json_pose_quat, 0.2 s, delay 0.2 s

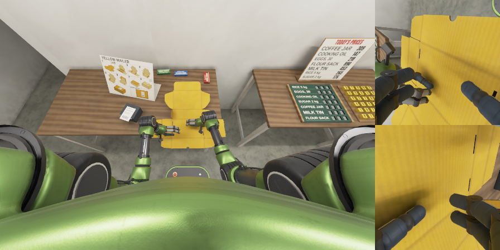R 486 -18 32, 16 72 -68, -8 69 72, 29, tips 0 -23 145, 12 23 146, -12 23 146. L 395 88 91, 6 -79 -60, -6 60 -80, 56, tips 0 37 145, 12 -36 147, -12 -35 147. Base. Head 0 66. Camera 88 2 910, 41 0 -91, 0 -100 0
{"right": {"position": [0.486, -0.018, 0.032], "rotation": [0.088, -0.005, 0.916, 0.391], "gripper": 0.029, "thumb": [0.000, -0.023, 0.145], "index": [0.012, 0.023, 0.146], "middle": [-0.012, 0.023, 0.146]}, "left": {"position": [0.395, 0.088, 0.091], "rotation": [0.012, -0.040, 0.895, -0.444], "gripper": 0.056, "thumb": [0.000, 0.037, 0.145], "index": [0.012, -0.036, 0.147], "middle": [-0.012, -0.035, 0.147]}, "base": [0.000, 0.000, 0.000], "head": [0.001, 1.152]}

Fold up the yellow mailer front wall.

{"right": {"position": [0.486, -0.021, 0.024], "rotation": [0.017, -0.004, 0.921, 0.388], "gripper": 0.062, "thumb": [0.000, -0.057, 0.147]}, "left": {"position": [0.304, 0.108, 0.064], "rotation": [-0.075, -0.016, 0.791, -0.608], "thumb": [0.000, 0.038, 0.145], "index": [0.012, -0.035, 0.147]}}
